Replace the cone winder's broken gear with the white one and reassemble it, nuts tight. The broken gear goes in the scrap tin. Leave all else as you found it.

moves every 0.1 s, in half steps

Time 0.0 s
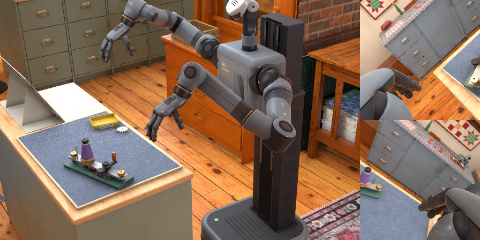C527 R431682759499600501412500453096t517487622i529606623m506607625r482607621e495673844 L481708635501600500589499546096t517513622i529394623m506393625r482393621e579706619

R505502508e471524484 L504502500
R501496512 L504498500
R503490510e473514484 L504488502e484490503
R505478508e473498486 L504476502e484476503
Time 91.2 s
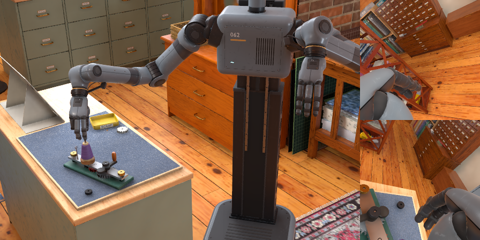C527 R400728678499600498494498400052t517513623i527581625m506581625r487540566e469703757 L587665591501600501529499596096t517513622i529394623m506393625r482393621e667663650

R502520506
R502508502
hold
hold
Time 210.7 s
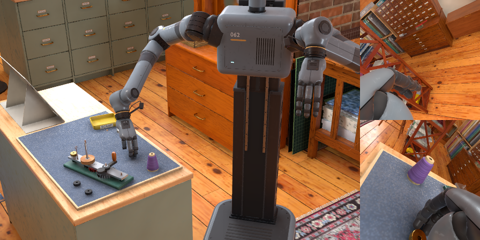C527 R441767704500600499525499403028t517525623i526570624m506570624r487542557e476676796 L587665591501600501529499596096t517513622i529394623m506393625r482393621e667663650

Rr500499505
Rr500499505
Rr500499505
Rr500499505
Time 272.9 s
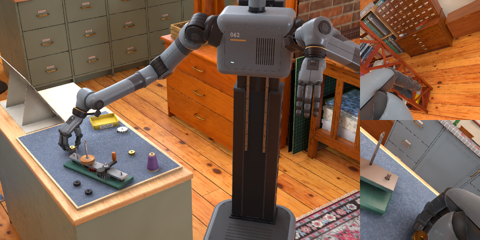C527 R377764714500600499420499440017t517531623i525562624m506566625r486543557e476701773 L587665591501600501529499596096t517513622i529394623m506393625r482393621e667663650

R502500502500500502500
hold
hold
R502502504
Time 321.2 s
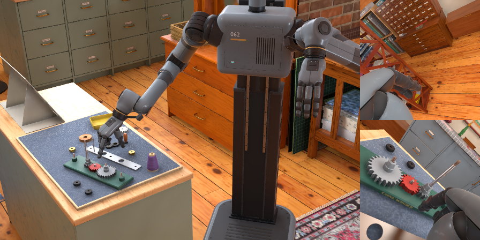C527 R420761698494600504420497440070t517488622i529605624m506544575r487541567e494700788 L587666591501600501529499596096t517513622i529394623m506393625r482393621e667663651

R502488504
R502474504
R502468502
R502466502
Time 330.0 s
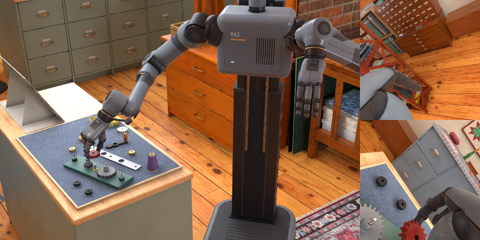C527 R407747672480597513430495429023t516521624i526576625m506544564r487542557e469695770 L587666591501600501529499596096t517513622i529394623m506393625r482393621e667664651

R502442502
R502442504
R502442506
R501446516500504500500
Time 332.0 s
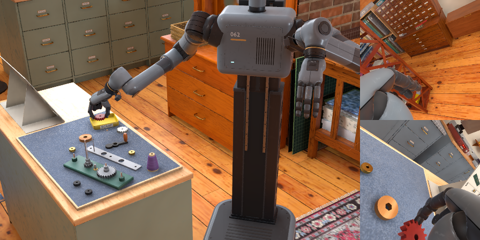C527 R404747753497597523400496507023t517521624i526576625m506545564r486543557e503691800 L587666591501600501529499596096t517513622i529394623m506393625r482393621e667664651

R496532599502530500500e507510493
R497528589500526500500e501510492
R500524572500522500500e497510492
R500518554502516502500
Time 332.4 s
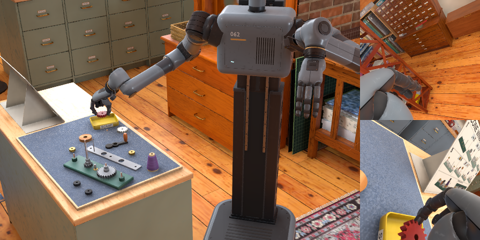C527 R403753772502597523404496527023t517521624i526576625m506545564r486543557e507692800 L587666591501600501529499596096t517513622i529394623m506393625r482393621e667663651

R499512536502510502500
R499508518500506500500
hold
hold
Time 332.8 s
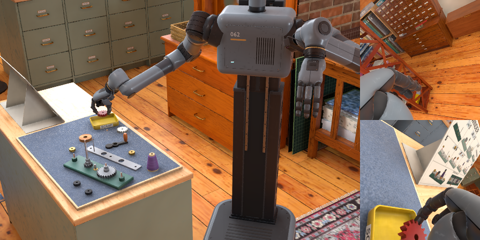C527 R402755777503597523405496532023t517521624i526576625m506545564r486543557e507693800 L587666591501600501529499596096t517513622i529394623m506393625r482393621e667663651

R502500502
R502502502
R504512500
R504526498
R504534498
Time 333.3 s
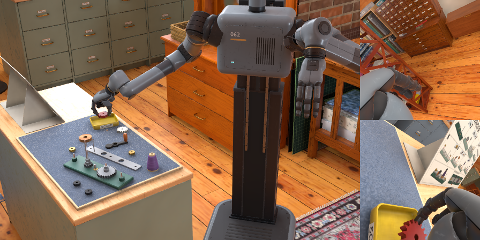C527 R403756777503597523405496532023t517521624i526576625m506545564r486543557e507694799 L587666591501600501529499596096t517513622i529394623m506393625r482393621e667663651

R502538500
R502534500
R502524502
R502514502
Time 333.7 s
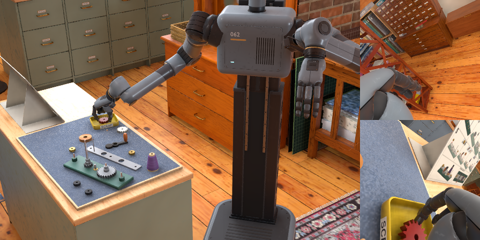C527 R403764777503597523405496532023t517521624i526576625m506545564r486543557e507696797 L587666591501600501529499596096t517513622i529394623m506393625r482393621e667663651

hold
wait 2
R502502502
R500506502
R500508502
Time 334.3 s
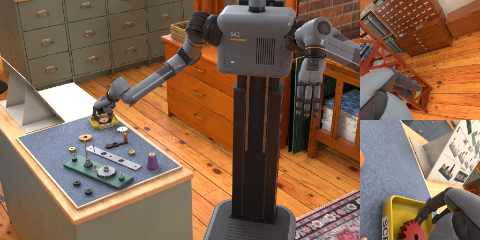C527 R403765777503597523405496532023t517521624i526576625m506545564r486543557e507696797 L587666591501600501529499596096t517513622i529394623m506393625r482393621e667663651

R502506502
R502506502
R502506502
R502500502
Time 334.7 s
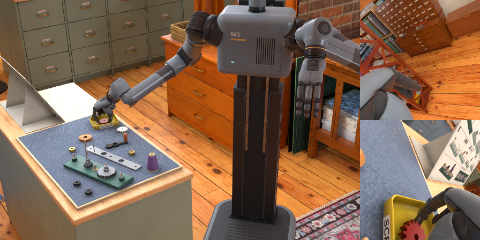C527 R403765777503597523405495532023t517521624i526576625m506545564r486543557e507697796 L587666591501600501529499596096t517513622i529394623m506393625r482393621e667663651

hold
hold
hold
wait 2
Rt501511498i499490498
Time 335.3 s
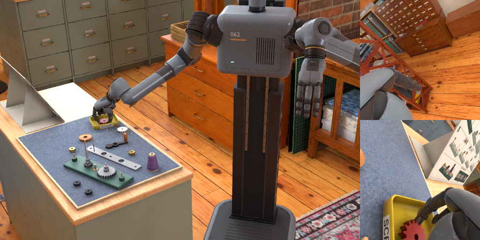C527 R403765777503597523405496532023t517521624i526576625m506545564r486543557e507697796 L587666591501600501529499596096t517513622i529394623m506393625r482393621e667663651

Rt500502500i500498500 L502502504
Rt500499500i500501500
Rt500498500i500501500
Rt500498500i500502500
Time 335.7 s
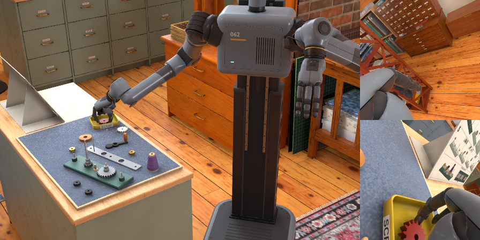C527 R403765777503597523405496532026t517519624i526578625m506545564r486543557e507697796 L587666591501600501529499596096t517513622i529394623m506393625r482393621e667664651

Rt500498500i500502500
Rt501491500i501507500m500499503r500499502
Ri501507500m500500506r500499505
Rt500493500i500504500m500500506r500499505
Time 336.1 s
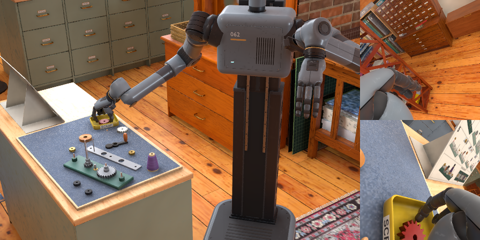C527 R403765777503597523405496532035t517512624i527583625m506544566r487542559e507697796 L587666591501600501529499596096t517513622i529394623m506393625r482393621e667664651

Ri500499500m500500506r500499505
Ri500498500m500500505r500499505
Ri500499500m500499504r500499504
Rm500500503r500499503
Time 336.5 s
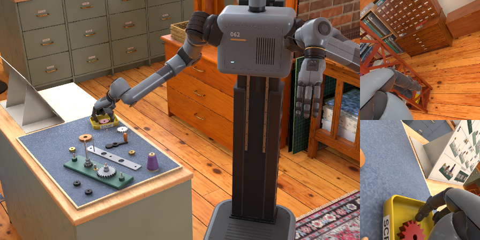C527 R403765777503597523405496532038t517509624i527583625m506544573r487541565e507697796 L587666591501600501529499596096t517513622i529394623m506393625r482393621e667664651

hold
Rm500500501
R502498502
R502482502
R504466500t500497500i500504500
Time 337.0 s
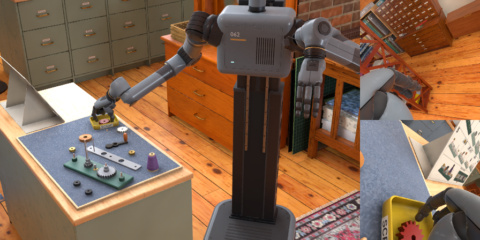C527 R403763777503597523405495532038t517509624i527583625m506544575r487540566e507696797 L587666591501600501529499596096t517513622i529394623m506393625r482393621e667664651

R511452493500502500500
R525448482500508500500
R547466462500516500500i500501500
R566486447500520500500e508526477
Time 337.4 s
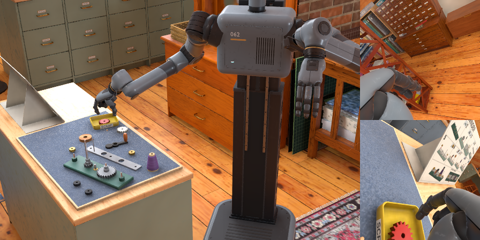C527 R409754772504597523408495538042t517506624i527587625m506544575r487540566e511696798 L587666591501600501529499596096t517513622i529394623m506393625r482393621e667664651

R573498440500522500500e508532471
R572506442500522500500e505536465
R558520453500518498500
R540532469500512498500
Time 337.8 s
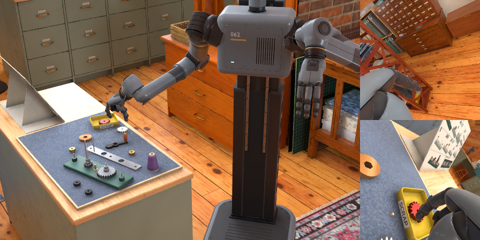C527 R423755760507597522414495551043t517506624i527587625m506544575r487540566e516701793 L587666591501600501529499596096t517513622i529394623m506393625r482393621e667664651

R521536484500506498500
R507530493
R504518500500502500500
hold
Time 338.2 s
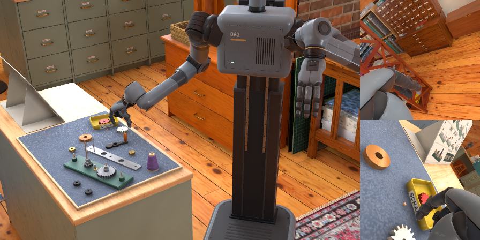C527 R426760758509597522416495554043t517506624i527587625m506544575r487540566e517703791 L587666591501600501529499596096t517513622i529394623m506393625r482393621e667664651

hold
R502514502
R502526504
R502528504
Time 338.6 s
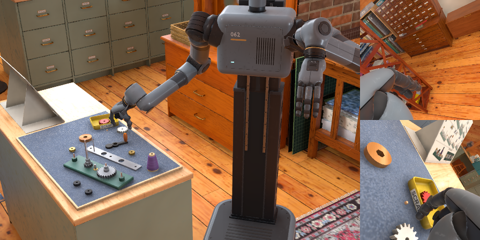C527 R426763758509597522416495554043t517506624i527587625m506544575r487540566e517704790 L587666591501600501529499596096t517513622i529394623m506393625r482393621e667664651

R502524502
R502516502
hold
hold
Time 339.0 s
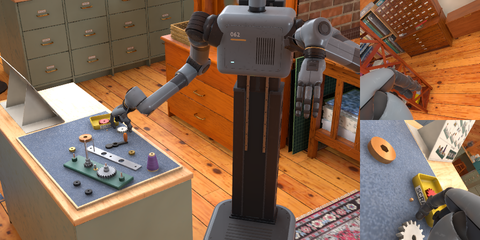C527 R426766758509597522416495554043t517506624i527587625m506544575r487540566e517704790 L587666591501600501529499596096t517513622i529394623m506393625r482393621e667664651

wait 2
R502504502
R502506502
R502508502
hold
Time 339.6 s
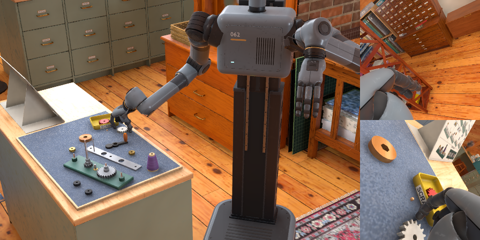C527 R426767758509597522416495555043t517506624i527587625m506544575r487540566e517704789 L587666591501600501529499596096t517513622i529394623m506393625r482393621e667664651

R502500502
L502502504
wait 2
R500502502
hold
Rt500499500i500499500
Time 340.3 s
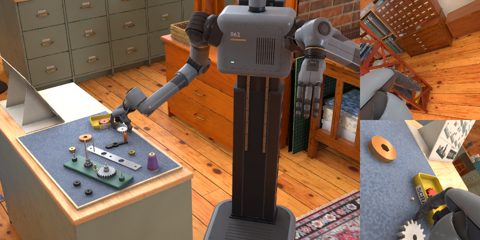C527 R426767758509597522416495555043t517506624i527587625m506544575r487540566e517704789 L587666591501600501529499596096t517513622i529394623m506393625r482393621e667664651

Rt500503500i499495500
hold
Ri499495500
Rt500502500i499495500
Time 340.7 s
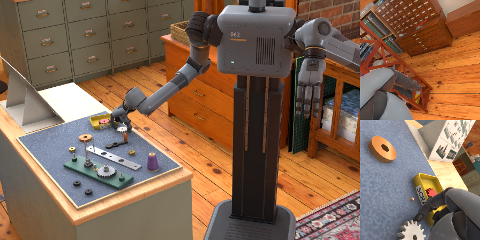C527 R426767758509597522416495554037t517509624i527582625m506544575r487540566e517704789 L587666591501600501529499596096t517513622i529394623m506393625r482393621e667664651

Rt500502500i499495500
Rt500502500i499495500
Rt500503500i500495500
Rt500503500i500495500
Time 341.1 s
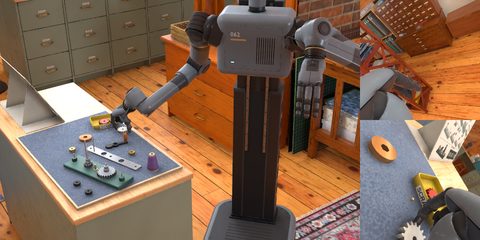C527 R426767758509597522416495554033t517511624i526576625m506544575r487540566e517704789 L587666591501600501529499596096t517513622i529394623m506393625r482393621e667664651

Rt500503500i500495500
Rt500501500i500498500
Rt500507500i499493499m500500498r500500499
Rt501513499i499488497m500500497r500500497
Rt501516498i499485496
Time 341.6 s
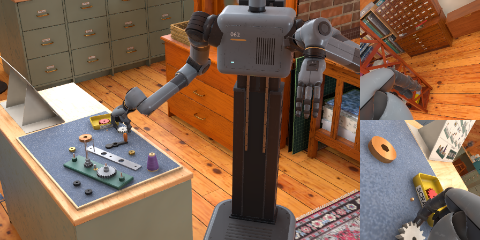C527 R426767758509597522416495554030t516512624i526573625m506544573r487540565e517704789 L587666591501600501529499596096t517513622i529394623m506393625r482393621e667664651

Rt502518497i499484496m500500497r500500497
Rm500500497r500500497
Rm500500497
Rt503516498m500500497r500500497
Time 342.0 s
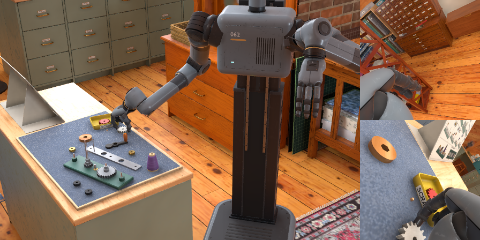C527 R426767758509597522416495554028t516514623i526572625m506544569r487540561e517704789 L587666591501600501529499596096t517513622i529394623m506393625r482393621e667664651

hold
Ri499484496m500500497r500501497
R502490502
R502472502m500500497r500501498
R500452498498498500500
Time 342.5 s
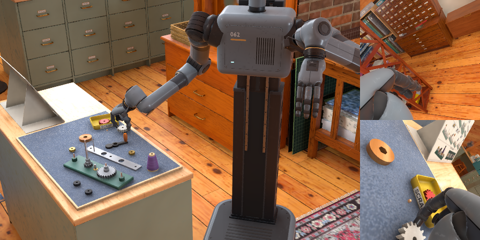C527 R426763758509597522416495554028t516513623i526572625m506544566r487541558e517704790 L587666591501600501529499596096t517513622i529394623m506393625r482393621e667664651

R499438488500494498500
R493438462500484498500m500501498r500501499
R487448433500470500500e447504492
R483458413500460500500e435504487
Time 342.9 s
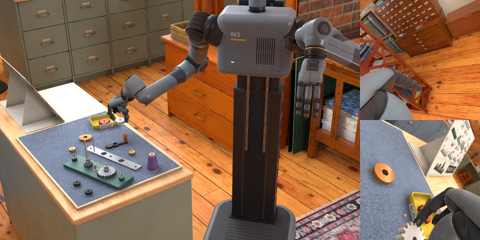C527 R424750749506597522410496543028t516514623i526572625m506545564r487542557e513703791 L587666591501600501529499596096t517513622i529394623m506393625r482393621e667664651

R480464405500456500500e430508477
R480464399498454500500e427508470
R480464399498454500500e423508466
R480464401498454500500e421506462
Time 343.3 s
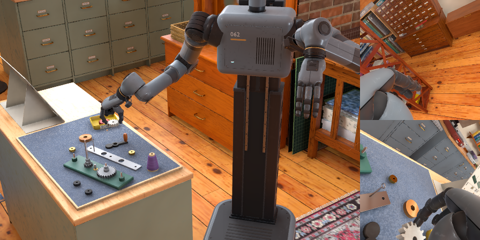C527 R419742727498597524401496510028t516514623i526572625m506545563r486542557e501702789 L587666591501600501529499596096t517513622i529394623m506393625r482393621e667664651

R480464403498456500500e422506456
R480464401498456500500e422502450
R480464403500454500500e421498446
R480462403498454500500e421496442
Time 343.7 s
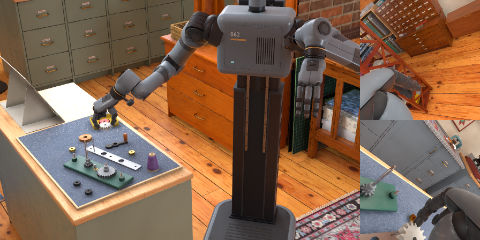C527 R414734704490597522403496475028t516514623i526572625m506545563r486542557e487701783 L587666591501600501529499596096t517513622i529394623m506393625r482393621e667664651

R480464403498454500500e425494440
R480470405498456500500e427490436
R480476405498456500500
R483494417498462500500
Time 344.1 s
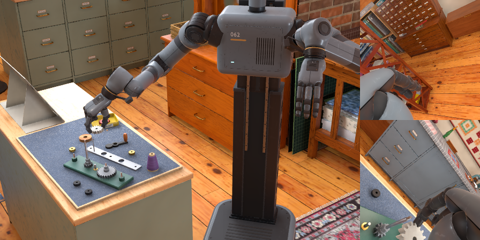C527 R409727682483597517417496444028t516514623i526572625m506545563r486542557e474699773 L587666591501600501529499596096t517513622i529394623m506393625r482393621e667664651

R487516435498470500500
R493540460498480500500
R499560486
R502570502498498500500
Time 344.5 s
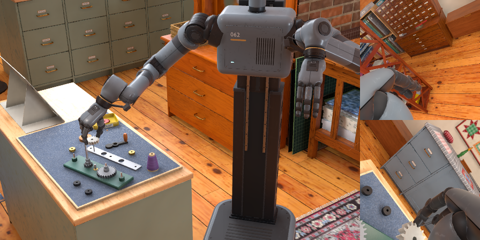C527 R407732672481597515427496432028t516514623i526572625m506545563r486542557e471699768 L587666591501600501529499596096t517513622i529394623m506393625r482393621e667664651

R502572506
R502570504t504516498
R502568502
R502556502
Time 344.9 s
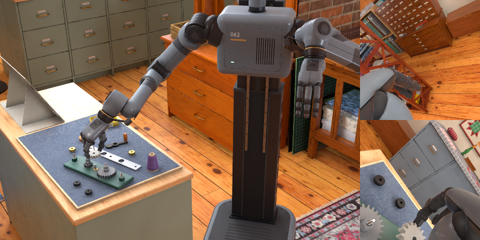C527 R407749672481597514427495432029t517513623i526572625m506545563r486542557e474703767 L587666591501600501529499596096t517513622i529394623m506393625r482393621e667664651

R502542504
R502526504
hold
hold
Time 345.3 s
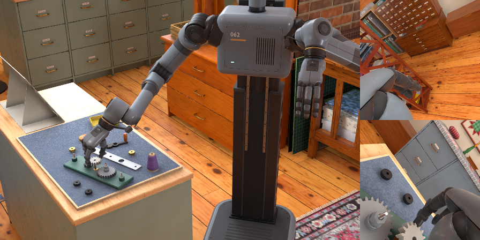C527 R406755672481597514427495432029t517513623i526572625m506545563r486542557e476704766 L587666591501600501529499596096t517513622i529394623m506393625r482393621e667664651

hold
R502502500500498500500
R502502496504494502500
R502504498504494502500
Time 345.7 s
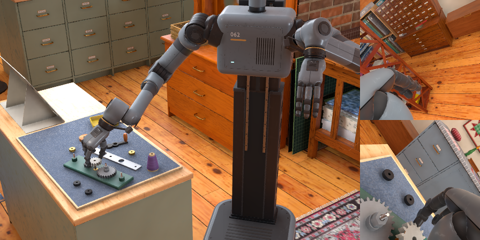C527 R406755671480597515429496430029t517513623i526572625m506545563r486542557e475704765 L587666591501600501529499596096t517513622i529394623m506393625r482393621e667664651

R502504502
R502506504500498500500
R502506502
R500506502
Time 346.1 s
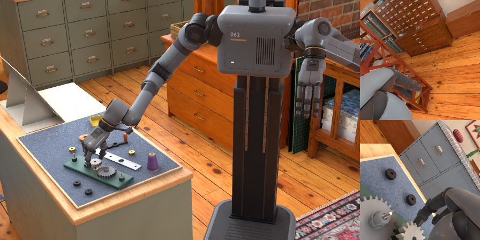C527 R406756671479597515429496429029t517513623i526572625m506545563r486542557e475704765 L587666591501600501529499596096t517513622i529394623m506393625r482393621e667664651

R500504502
R502506504
R502510504
R502510504
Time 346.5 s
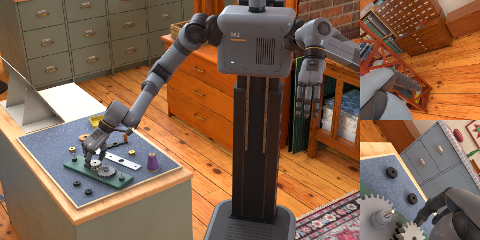C527 R406758672479597515429496429029t517513623i526572625m506545563r486542557e475704765 L587666591501600501529499596096t517513622i529394623m506393625r482393621e667664651

R502506502t501517498
R502506502
R502506502
R502506502
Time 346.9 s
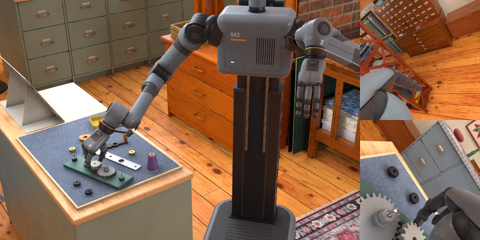C527 R406759671479597515429496429028t516514623i526572625m506545563r486542557e475704765 L587666591501600501529499596096t517513622i529394623m506393625r482393621e667664651

R502506502
R502508504
R502510504
R502508502
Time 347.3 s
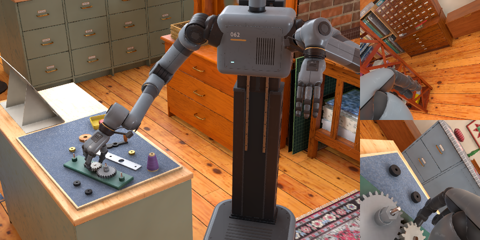C527 R406760671479597515429496429028t516514623i526572625m506545563r486542557e476705764 L587666591501600501529499596096t517513622i529394623m506393625r482393621e667664651

R502506502
R502506504
R502506504
R502506502
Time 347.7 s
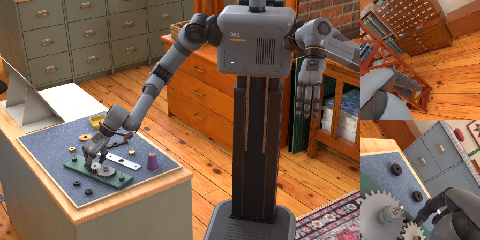C527 R406762671479597515429496429028t516514623i526572625m506545563r486542557e476705764 L587666591501600501529499596096t517513622i529394623m506393625r482393621e667664651

R502506502t504516498
R502506504
R502508504
R502500502
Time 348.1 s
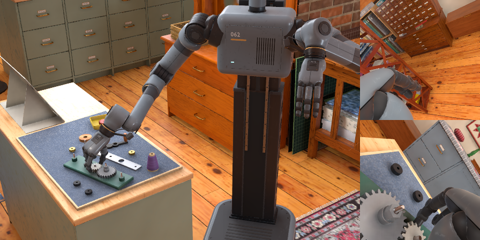C527 R406762672479597515429496429028t516514623i526572625m506545563r486542557e476705764 L587666591501600501529499596096t517513622i529394623m506393625r482393621e667664651

hold
hold
hold
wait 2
Rt501508500i499492499
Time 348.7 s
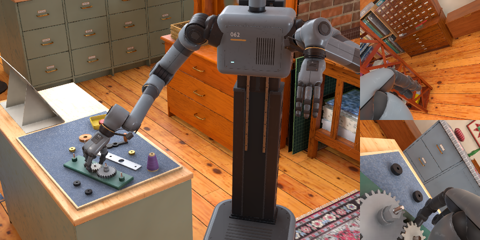C527 R406762671479597515429496429029t516513623i526572625m506545563r486542557e476705764 L587666591501600501529499596096t517513622i529394623m506393625r482393621e667664651

Rt500501500i500500501
Rt500499500i500501500
Rt500499500i500501500
Rt500498500i500501499 L502502504
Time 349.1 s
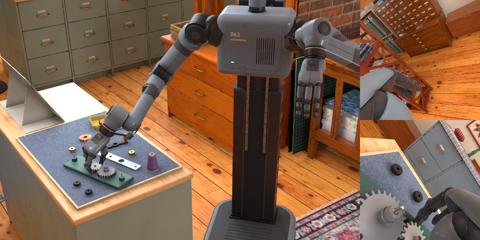C527 R406762671479597515429496429031t516512624i526574625m506545563r486542557e476705764 L587666591501600501529499596096t517513622i529394623m506393625r482393621e667664651

Rt500497500i500502500
Rt501492500i501511500m500499504r500499504
Rt501492500i501515500m500500506r500499505
Rt501496500i501510500m500500506r500499505
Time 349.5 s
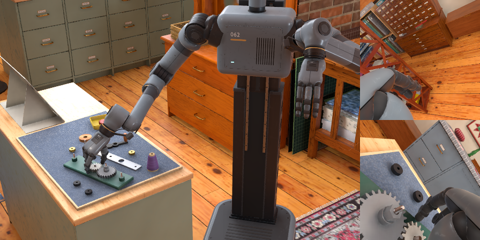C527 R406762671479597515429496429044t517504624i527586625m506544567r487541560e476705764 L587666591501600501529499596096t517513622i529394623m506393625r482393621e667664651

Ri500503500m500500506r500499505
Rt500502500m500500505r500499505
Rm500499505
hold
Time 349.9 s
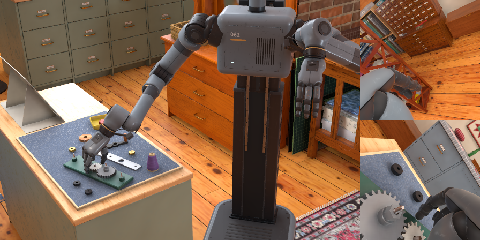C527 R406762671479597515429496429044t517505624i527587625m506544573r487540565e476705764 L587666591501600501529499596096t517513622i529394623m506393625r482393621e667664651

Rr500500501
hold
R500492504
R500476504
R502458504
